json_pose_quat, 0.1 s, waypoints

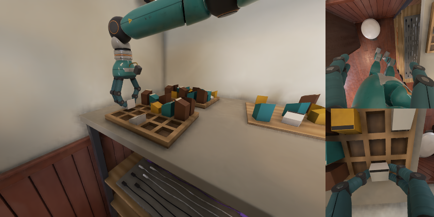R 614 -98 859, 0 0 -100, -48 88 0, 33, tips 0 -26 145, 12 24 147, -12 25 146. L 299 165 1066, 1 0 -100, 32 -95 0, 126, tips 0 75 145, 12 -74 147, -12 -74 147. Base. Head -26 20. Camera 183 -41 978, 85 -41 -34, -44 -90 0
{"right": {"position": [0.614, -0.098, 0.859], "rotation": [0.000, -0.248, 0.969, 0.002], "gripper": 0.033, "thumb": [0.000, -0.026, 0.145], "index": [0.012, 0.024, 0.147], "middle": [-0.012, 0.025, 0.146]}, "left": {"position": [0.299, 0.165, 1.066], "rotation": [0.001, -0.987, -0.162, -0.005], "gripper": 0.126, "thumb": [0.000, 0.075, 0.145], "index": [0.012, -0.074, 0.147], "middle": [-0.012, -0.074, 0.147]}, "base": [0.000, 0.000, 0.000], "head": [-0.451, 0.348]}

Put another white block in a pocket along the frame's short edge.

{"right": {"position": [0.613, -0.101, 0.849], "rotation": [0.000, -0.249, 0.969, 0.002], "gripper": 0.019, "thumb": [0.000, -0.016, 0.142], "index": [0.012, 0.016, 0.145], "middle": [-0.012, 0.019, 0.145]}, "left": {"rotation": [0.000, -0.986, -0.164, -0.005]}, "head": [-0.451, 0.345]}
